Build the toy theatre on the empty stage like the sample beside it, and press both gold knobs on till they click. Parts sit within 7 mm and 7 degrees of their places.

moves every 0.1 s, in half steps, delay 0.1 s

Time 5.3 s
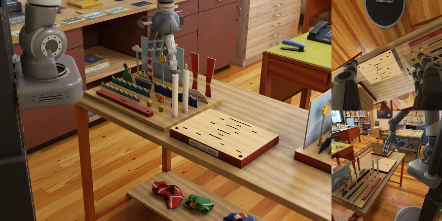C526 R499645648500600500471500596152t500408676i530590678m500590678r470590678e423521617

hold
B504500506
B513500520
B525501538
R504502505 B534502552
R502502506 B536502556
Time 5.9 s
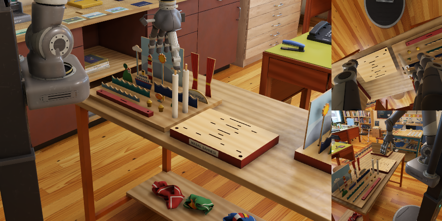C526 R501645659500600500463500593152t500408676i530590678m500590678r470590678e427520621

B533502551
B526501539
B515500522
hold
R498498494
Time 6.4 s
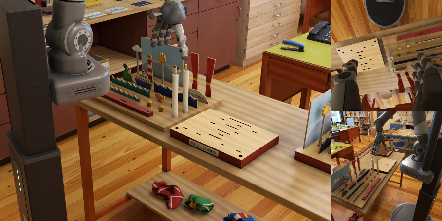C526 R505645681500600499450500586152t500408676i530590678m500590678r470590678e438521633

hold
hold
hold
hold
hold
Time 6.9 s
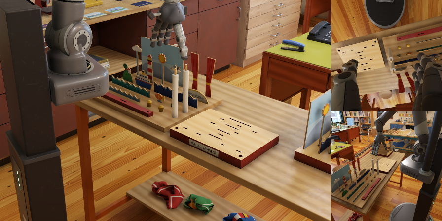C526 R504645680500600500450500586152t500408676i530590678m500590678r470590678e438521633

Ri500502499r500502499
Ri500511495r500511495
Ri500517491r500517491
Ri500523487r500523487
Ri500521487r500521487
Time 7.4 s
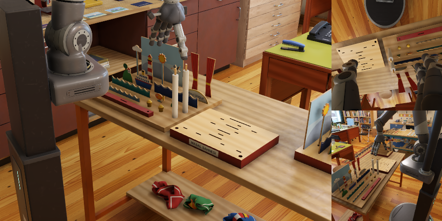C526 R504645680500600500450500586152t500408676i530603672m500590678r470603672e438521633

Ri500518487r500518487
hold
hold
Ri500503497r500503497
R499506503t500509500i500502498m500492500r500502498
R499514509t500512500m500488500
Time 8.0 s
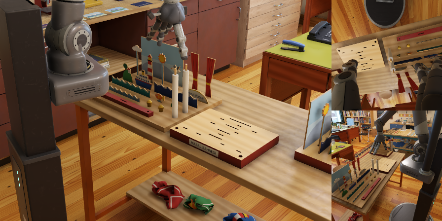C526 R504645680500600500450500586152t500408676i530623659m500590678r470623659e438521633

R497526519500506500500t500511500m500489500
R495536530502516499500t500509499m500490499
R489540537503524497500t500508499m500489499
R486538540505530496500t500507499m500489499
R485536538507532495500t500506500m500488500
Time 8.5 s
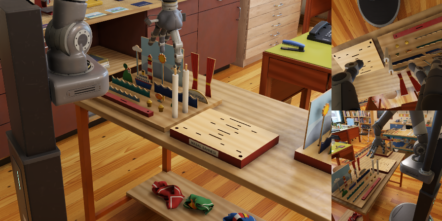C526 R502654688501600501462500593122t500424676i530622660m500570678r470622660e441522639

R487536538507534497500t500507500m500487500
R488536535506534498500t500508500m500487500
R490536534506534498500t500509500m500487500
R492538533507534497500t500509500m500487500
R495540530507532497500t500509500m500488501
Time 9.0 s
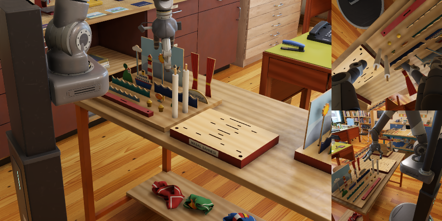C526 R499664698505600505495495600094t500434676i530622660m500551678r470622660e443525647

R499540529507532497500t500509500m500488500
R502540527508534499500t500510500m500488500
R505544524508534499500t500510500m500488500
R510546520508532499500t500510500m500488500
R512546519508532499500t500511500m500488500
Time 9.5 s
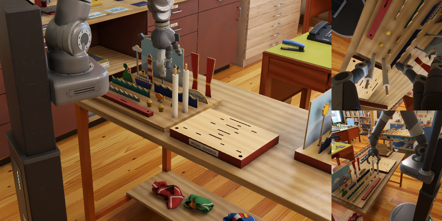C526 R500675705508599509525489596065t500446676i530622660m500535678r470622660e446531658

R514548518508532499500t500512500i500503497m500488500
R518552517508532499500t500512500m500494500
R519554514509534501500t500512500m500495500
R520552511509532501500t500513500m500496500
R518550508508528499500t500513500
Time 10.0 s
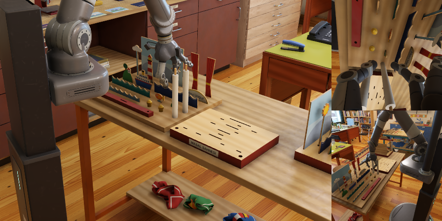C526 R504691711512598513557483581034t500463676i530621660m500520678r470622660e452539668

R514548507506520500500t500513500
R510546504504512500500t500503499m500495499
R506536500504506498500t500511496i500501499m500482493r500500499
R504522498502502499500t500503500i500504497m500499500r500503497
R498512501t500509497i500502498m500492496r500501499
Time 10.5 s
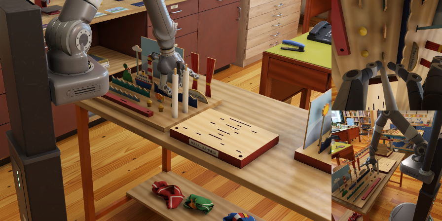C526 R508703712514598515567479571007t500478674i530620661m500508675r470620661e461547673

Rt500500501i500504496m500510503r500505495
Rt500501501r500503497
Rt500499502
Rr500503497
R500506500r500503497
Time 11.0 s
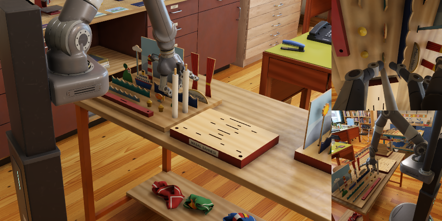C526 R508704712514598515567479571013t500480675i530624657m500516677r470618662e462548674

R500518500r500503497
R502534499
R502548499
R500546500
R498532501r500506495
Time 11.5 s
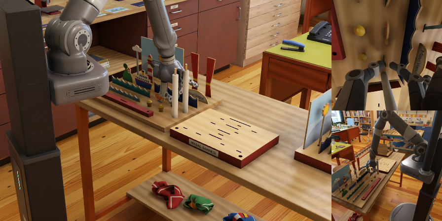C526 R508713712514598515567480571014t500480676i530625657m500517678r470616665e467553676

R500516500
R500506500
Rr500505496
Rr500505496
Rt500505500m500496500r500506495
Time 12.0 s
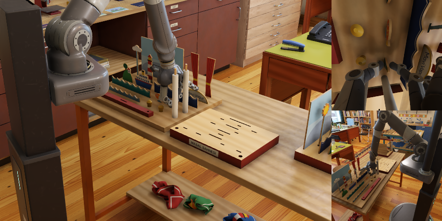C526 R508716712514598515567479571014t500480676i530625657m500517678r470620662e470557677

hold
Rt500505500m500496500
Rt500505500m500496500
Rt500505500m500496500
Rt500505500m500496500
